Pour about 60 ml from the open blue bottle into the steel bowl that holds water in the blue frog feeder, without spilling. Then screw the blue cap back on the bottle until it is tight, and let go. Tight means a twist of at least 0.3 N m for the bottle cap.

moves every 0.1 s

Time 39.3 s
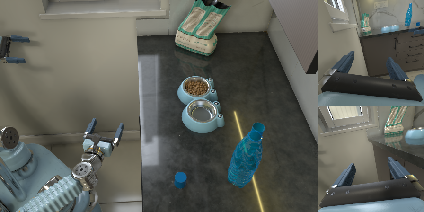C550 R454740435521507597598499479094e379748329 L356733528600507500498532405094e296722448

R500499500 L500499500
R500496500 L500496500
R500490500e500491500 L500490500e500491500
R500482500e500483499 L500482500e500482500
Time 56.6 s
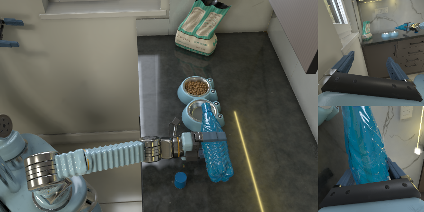C550 R553717396600500508500400498082e421702363 L356711528600507500498532405094e296700448

R498500500506500501500
R498502500513500501500
R499500501517500501500
R498496504517500501500
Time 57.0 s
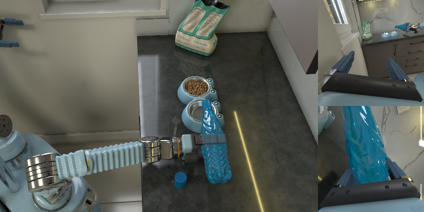C550 R552718397600500508502402479082e421703363 L356711528600507500498532405094e296700448

R494490510518500501500
R489485516518499501500
R483480522518498501500
R479477528518498501500
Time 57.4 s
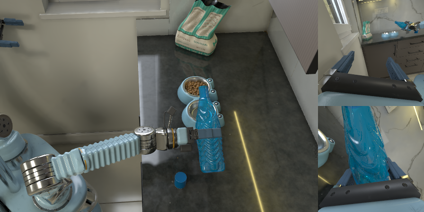C550 R547712404600500510505412453082e419703361 L356711528600507500498532405094e296700448

R478477529518499502500
R478479530518499502500
R479480529518498501500
R479481529518498501500
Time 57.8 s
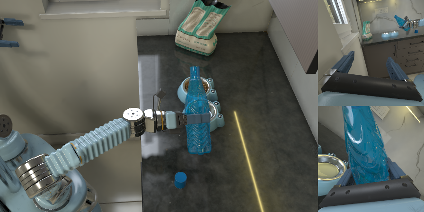C550 R539705415599500511508426433082e418703360 L356711528600507500498532405094e296700448

R478481530518498502500
R479482529518498502500
R479481529518498502500
R479482529518499502500
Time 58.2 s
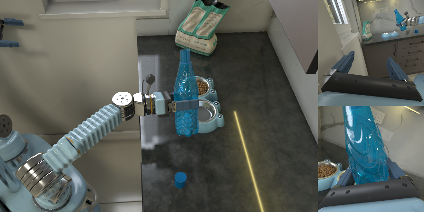C550 R529698429599501514513450414082e418703361 L356711528600507500498532405094e296700448

R478486529518499502500
R478492529518498502500
R479499529518498502500
R479504529518498502500
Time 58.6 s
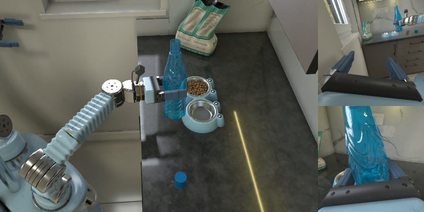C550 R520696442599500517516476404082e420702364 L356711528600507500498532405094e296700448

R479512528518499503500
R480519526517499503500
R485522520512499502500
R491520511507499501500
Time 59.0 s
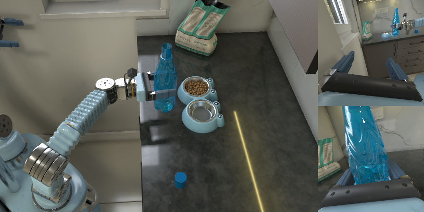C550 R513705452598500519519497402082e422701368 L356711528600507500498532405094e296700448

R496516504
R499512500
R499507499500500500500
R499503499501500500500
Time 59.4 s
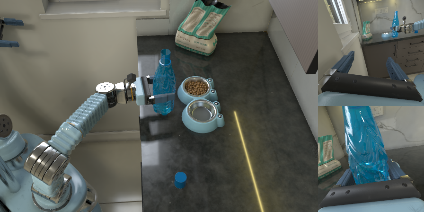C550 R513710452598499519519499402082e422701369 L356711528600507500498532405094e296700448

hold
hold
hold
hold
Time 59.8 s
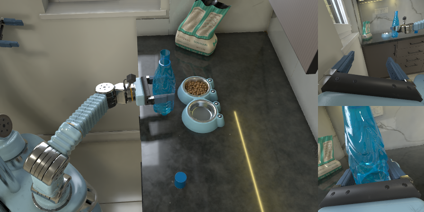C550 R512710452598499519519500402082e422701369 L356711528600507500498532405094e296700448

hold
hold
hold
hold
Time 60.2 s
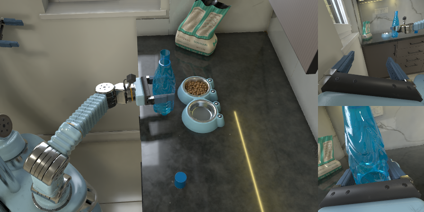C550 R512710452598499519519500402082e422701369 L356711528600507500498532405094e296700448

hold
hold
hold
hold
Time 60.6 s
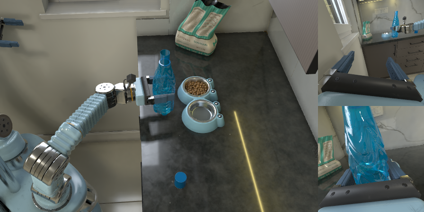C550 R512710452598499519519500402082e422701369 L356711528600507500498532405094e296700448

hold
hold
hold
hold
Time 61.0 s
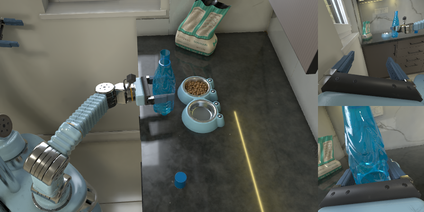C550 R512710452598499519519500402082e422701369 L356711528600507500498532405094e296700448

hold
hold
hold
R500498499
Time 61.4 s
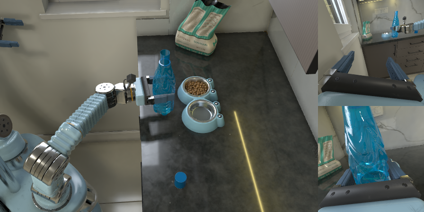C550 R512710452598499519519500402082e422701369 L356711528600507500498532405094e296700448

hold
hold
hold
R499498500500500500513 L500498499
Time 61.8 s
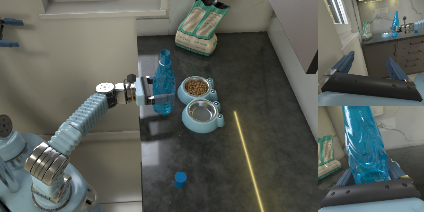C550 R513710452598500519519500402082e422701369 L356711528600507500498532405094e296700448

R499499500 L506498495
R498499499 L514498491499501500500
R490500497 L527498483498502500500
R478499496 L538498477497502500500
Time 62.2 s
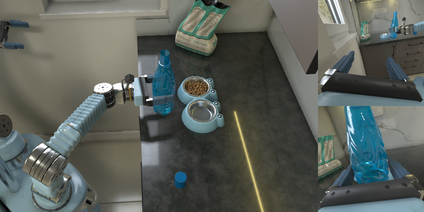C550 R510710452598500519519500402094e421701368 L365711523600507498496530405094e296700446

R464497493 L544497473497502499500
R455496491 L546497472496502499500
R452496485500500502500 L548497471496503500500
R458497479499501505500 L548497471497503500500e503500496
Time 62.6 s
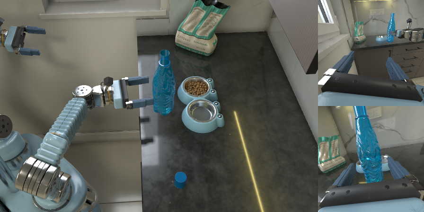C550 R492709447598501519519500402094e417703359 L385710512600506494492525403094e295701442

R478499467498501511500 L548497470497503500500e504499499
R500502457497501516500 L548497471496502499500e503498503
R512503453498501518500 L548497471496502499500e503497508
R515503453498501519500 L548497472496502500500e505496513
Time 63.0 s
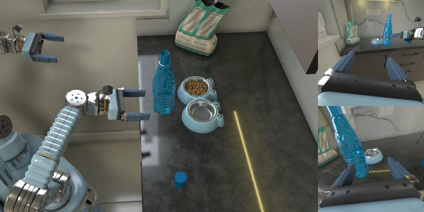C550 R492711429596524517518501402094e412709346 L406709500599506490489520403094e297700444

R516503453497501519500 L548497472496503500500e506495518
R516503452497501518500 L548497472496503499500e508495524
R515504452497501518500 L548497472497502499500e510495529
R514503452497501518500 L548497472497502499500e513495535
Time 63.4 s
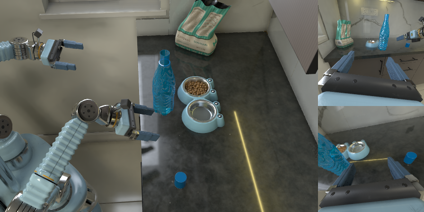C550 R499712409586549515517501401094e411715338 L426708489599505486485515402094e300698453

R514503453497501519500 L548497472496503499500e517495543
R514503453497501519500 L548497473496503499500
R514503453496501518500e512500503 L548496473496502499500
R513502454496501517500 L546494473496502499500
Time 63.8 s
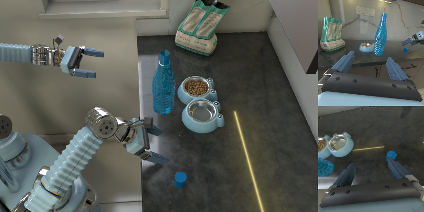C550 R505714389570571512516501401094e414716337 L447708477598503482482510402094e309698476

R512501459497501516500 L543496475496503500500
R511500461497501515500 L541498475497503500500
R508501469498501511500 L542499474497503500500
R505500476498501508500 L545497472497502499500
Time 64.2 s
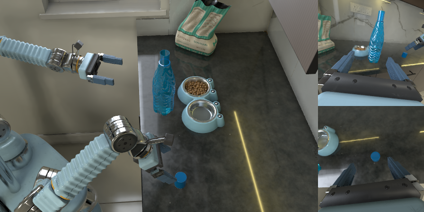C550 R509715376556582509515501401094e419714341 L463707468598502478478506403094e326701491

R502499486498501505500 L546498474496502499500
L545497474497502499500e548502484
L537497480497502500500e540503483
R499498500 L524497485e527503487
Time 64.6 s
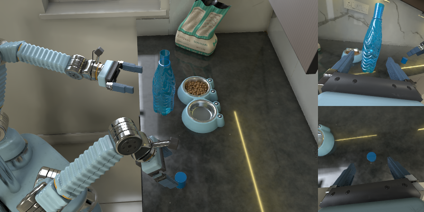C550 R510716372552585508515500401094e420713343 L483707457597501474474501403094e346702486

L513498493499500499500
hold
hold
L499498501
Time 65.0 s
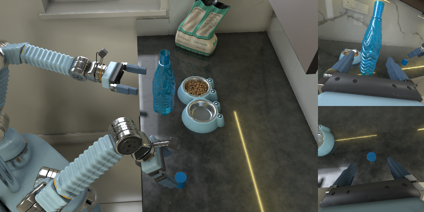C550 R510716372552585507515500401094e420713343 L485707456597500474474500403094e350703485

hold
L499498500
hold
hold
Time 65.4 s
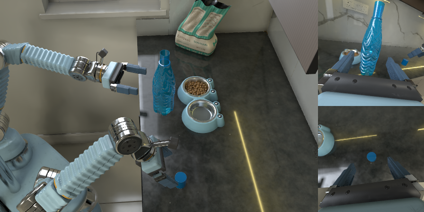C550 R510716373552585507515500401094e420713343 L486707456597500474474500403094e350703485

hold
hold
hold
L498497500
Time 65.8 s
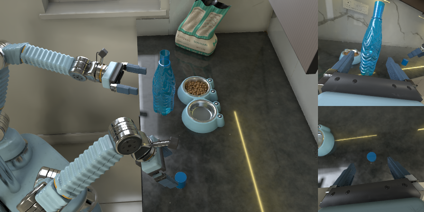C550 R510716373552585507515500401094e420713343 L486707456597500474474500403094e350703485

L497496500
hold
hold
hold
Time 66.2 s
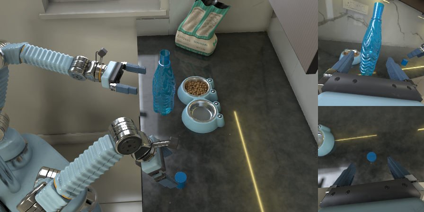C550 R510716373552585507515500401094e420713343 L485706456597500474474500403094e349703485

R502505500500500500468 L507502498
R507513500 L516505495
R512522500 L528507491
R514527501 L535506489
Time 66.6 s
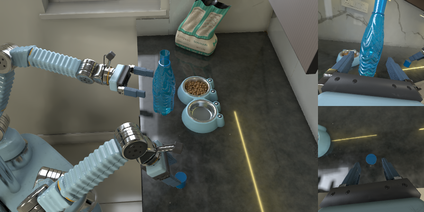C550 R514723373552585507515500401062e421714342 L494709453597500474474500403094e356705483

R515528502 L538504488
R515525502 L537500489
R512519502 L530498491
R508514501 L521498494
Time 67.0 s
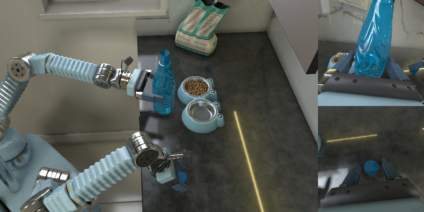C550 R521733374552585507515500401062e422715341 L509710449597500474474500403094e372713480

R504508501 L513497496
R502504500 L507498498
L502498500
hold
